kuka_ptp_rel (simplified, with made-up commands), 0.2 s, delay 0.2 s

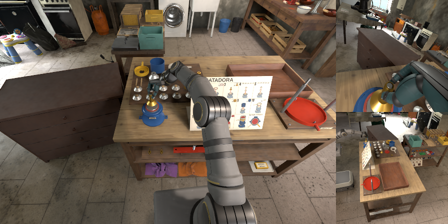R joints 3 56 15 52 32 55 -40, 628 179 185, -25 34 -91, 79 61 0, 7, tips 13 26 104, 13 52 105, 5 38 52. Torso joints 572. Base. Head -6 49. Camera 18 151 741, 66 -7 -75, -10 -99 0

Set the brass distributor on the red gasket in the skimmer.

PTP_REL {A1 0.03, A2 0.12, A3 0.06, A4 0.06, A5 0.00, A6 -0.14, A7 -0.12}
GRIP(0.0)
